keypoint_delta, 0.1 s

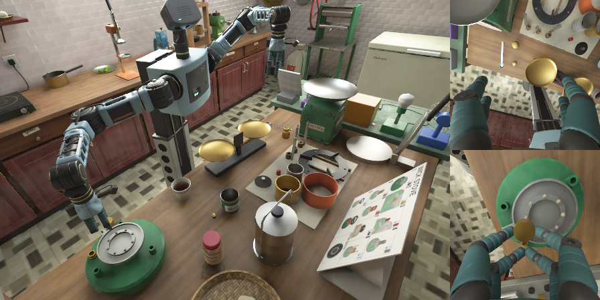R -431 638 461, 2 100 1, 58 0 -82, 26, tips 19 -22 131, 19 20 131, -19 6 127, -19 -6 127. L 219 396 1131, 0 100 0, -39 0 -92, 112, tips 19 66 131, 19 -66 131, -19 -66 131, -19 66 131. Base. Camera 815, -3 61 79, 100 5 0

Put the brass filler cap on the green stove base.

R452526470507500484487500508t500512496i500479492m500495498r500505498 L500500500500500500500500500 B500500500
